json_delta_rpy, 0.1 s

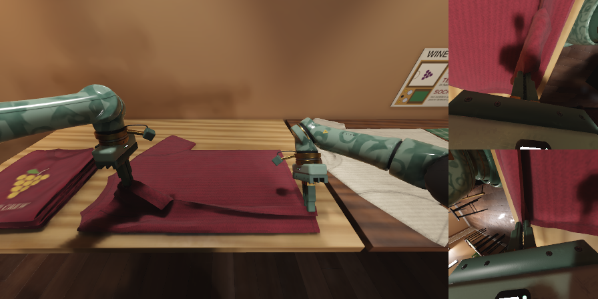R 508 -241 50, -63 -1 -78, 78 0 -63, 4. L 552 275 112, -14 0 -99, -99 0 14, 3. Base. Head 0 36. Camera 212 0 461, 81 0 -58, 0 -100 0

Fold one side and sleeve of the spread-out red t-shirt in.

{"right": {"position": {"x": 0.5, "y": 0.0, "z": -0.5}, "rotation": {"roll": 0.1, "pitch": 0.1, "yaw": 0.0}, "grip": 0.00}, "left": {"position": {"x": 1.4, "y": -0.1, "z": -1.1}, "grip": 0.00}}
